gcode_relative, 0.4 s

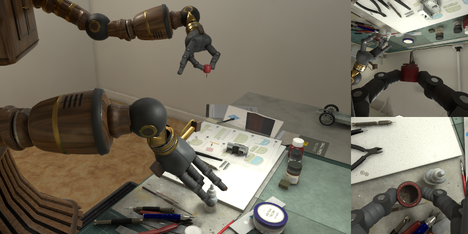R 579 -474 803, 44 27 -86, 56 -83 3, 24, tips 0 -22 144, 23 84 143, 0 20 146, -23 79 144. L 710 -128 984, 7 -83 -56, 100 9 0, 18, tips 0 18 144, 23 -87 141, 0 -17 146, -23 -87 141. Camera 431 -1038 1239, 17 89 -42, 98 -19 2

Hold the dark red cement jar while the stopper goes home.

T1 G91 G1 X6.5 Y12.7 Z76.1 A0.0 B-0.3 C10.7 S9.9
T2 G91 G1 X0.0 Y0.0 Z0.0 A0.0 B0.0 C0.0 S2.8
